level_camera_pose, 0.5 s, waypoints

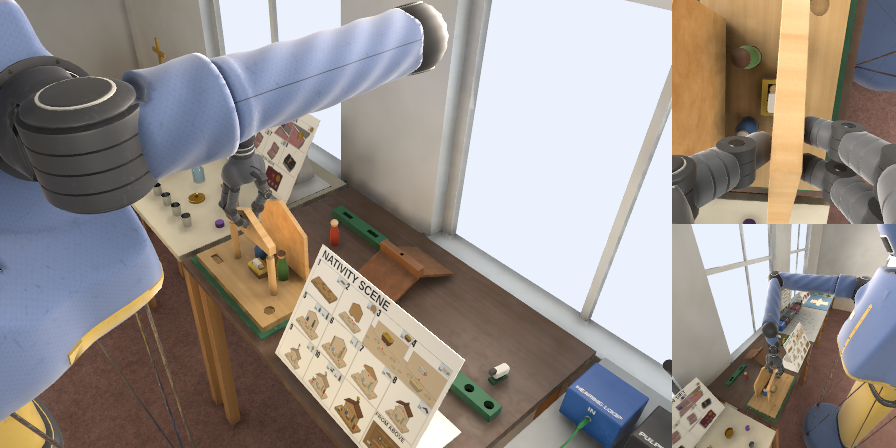R -229 820 1139, -2 100 0, -77 -2 -64, 14, tips 0 -18 176, 15 19 177, -15 19 178. Base. Camera 1048, 0 60 80, 100 1 0
R443705535498600500423498436014t500500500i500500500m500500500 B500500500

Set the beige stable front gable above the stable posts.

R443707535499600500422499437000t500519491i500483493m500483493
